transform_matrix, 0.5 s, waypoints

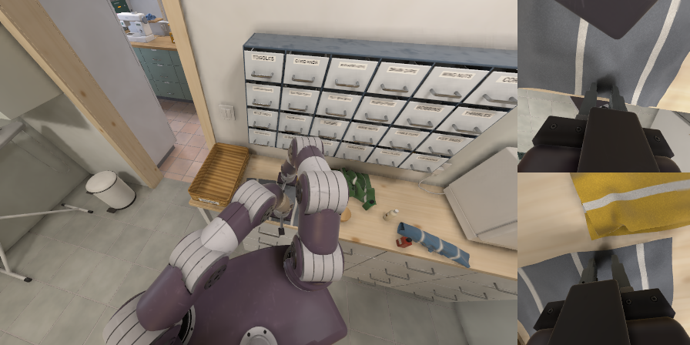R 477 -360 16, 21 -15 -97, -56 -83 0, 29. L 311 -246 16, 14 -9 -99, -56 -83 0, 26. Base. Head -20 52. Camera 12 -27 831, 58 -21 -78, -34 -94 0
right matrix: 0.799 -0.563 0.213 0.477 -0.543 -0.827 -0.146 -0.360 0.258 0.001 -0.966 0.016; gripper: 0.029
left matrix: 0.816 -0.561 0.137 0.311 -0.553 -0.828 -0.095 -0.246 0.167 0.002 -0.986 0.016; gripper: 0.026
base: 0.000 0.000 0.000
head: -0.351 0.899

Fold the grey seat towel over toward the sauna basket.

right matrix: 0.801 -0.565 0.197 0.481 -0.547 -0.825 -0.141 -0.355 0.243 0.005 -0.970 0.013; gripper: 0.011
left matrix: 0.816 -0.562 0.136 0.314 -0.553 -0.827 -0.096 -0.240 0.166 0.004 -0.986 0.012; gripper: 0.015
